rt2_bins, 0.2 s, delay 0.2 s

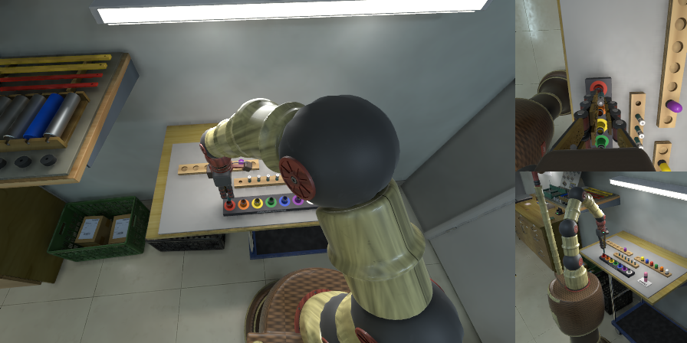R 430 318 134, 0 0 -100, 99 12 0, 11. Camera 46 198 860, 55 1 -83, 3 -100 0

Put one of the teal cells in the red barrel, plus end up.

0 128 128 127 128 128 128 255
